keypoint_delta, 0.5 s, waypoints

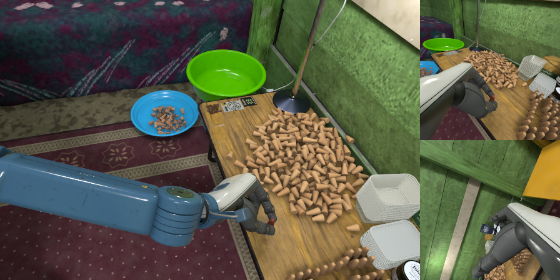R 224 348 -70, 35 -12 93, 89 36 -29, 136, tips 21 -15 175, 30 148 177, 6 149 178, -18 150 173, -40 147 146. L 163 612 300, 66 73 -18, -25 -1 -97, 1, tips 21 -48 176, 23 -79 178, 9 -63 92, -14 -60 82, -31 -58 74. Camera 985, 3 74 67, 100 -4 0

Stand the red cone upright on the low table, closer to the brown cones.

R500500500500500500500500500 L517535485499500498499499489t501493499i501506498m500501500r500501500l501500500
